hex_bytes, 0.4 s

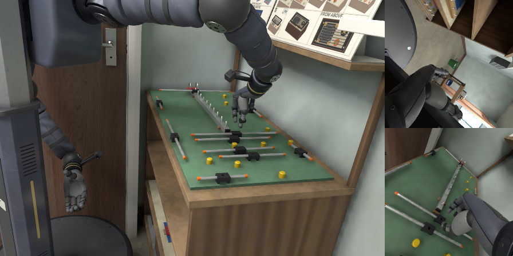R 179 351 931, 0 100 0, -25 0 97, 14, tips 15 26 124, 15 68 125, 6 43 74, -10 40 65, -22 39 60. L -332 596 841, 7 -48 -87, -47 -79 40, 96, tips 15 12 123, 21 -106 124, 4 -106 125, -13 -107 122, -28 -104 102. Base. Camera 1217, 3 38 92, 100 -9 0

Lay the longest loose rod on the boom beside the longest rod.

8027F483E800800800D96800800800800800800800800800800800800800800800800800800800800800000800800800800800800800800800800800800800800800800800800
